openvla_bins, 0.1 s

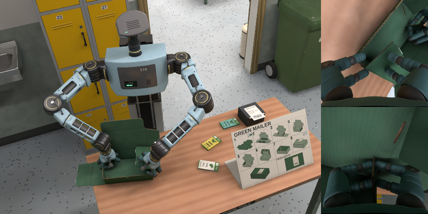R -275 323 1818, 7 68 73, -91 34 -22, 0, tips 19 -7 108, 19 6 108, -19 8 102, -19 -5 101. L -72 314 1695, -34 54 77, -69 -70 19, 38, tips 19 31 115, 19 -24 114, -19 -19 109, -19 30 116. Base. Camera 2223, -8 -75 -65

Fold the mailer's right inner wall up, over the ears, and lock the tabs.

128 128 128 128 128 128 0 128 128 128 128 128 128 128 128 128 128 128 128 129 127 125 121 137 122 123 128 130 129 128 126 129 128 126 129 128 130 129 128 128 128
